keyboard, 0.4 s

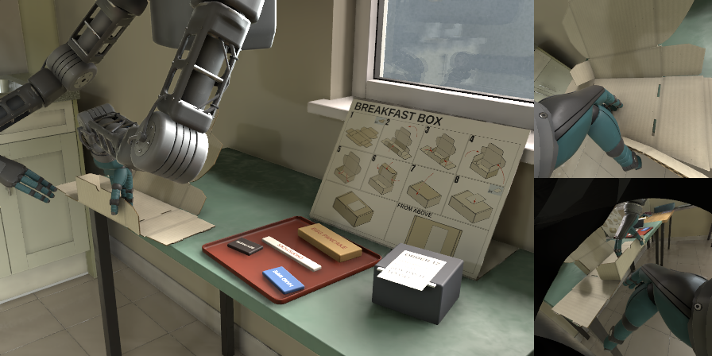R -594 494 1345, 42 71 57, 80 0 -59, 96, tips 15 -12 123, 21 104 125, 4 107 125, -13 107 121. L -347 498 1213, -2 97 -24, -2 -24 -97, 96, tips 16 9 122, 21 -104 125, 4 -107 125, -13 -107 122. Base. Camera 1330, 0 33 94, 100 0 0

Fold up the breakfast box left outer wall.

R> d5 f11 w2 x19 thumb -1 15 1 index 0 -16 1 middle 0 -15 0 ring 0 -15 0 L> f2 s1
